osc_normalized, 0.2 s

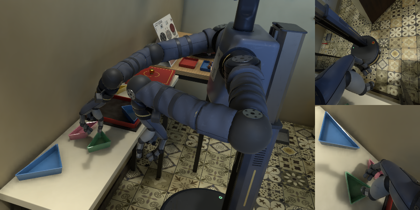R 548 176 63, -21 2 -98, 97 -11 -21, 23, tips 15 28 124, 24 66 125, 6 65 125, -10 40 66, -21 39 59. L 338 375 127, 32 15 -93, 83 43 36, 23, tips 15 -28 124, 23 -66 125, 6 -65 125, -10 -40 66, -21 -39 60. Base. Camera 297 1106 679, 2 -89 -46, -99 -7 9

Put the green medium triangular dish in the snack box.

[0.000, 0.000, 0.000, 0.000, 0.000, 0.000, 0.51, 0.000, 0.000, 0.000, 0.000, 0.000, 0.000, 0.000, 0.000, 0.000, 0.000, 0.000, 0.000, 0.000, 0.000, 0.000, 0.001, 0.003, 0.001, 0.009, 0.006, -0.006, 0.52, 0.000, 0.000, 0.000, 0.000, 0.000, 0.000, 0.000, 0.000, 0.000, 0.000, 0.000, 0.000, 0.000, 0.000, 0.000, 0.000, 0.000, 0.000]
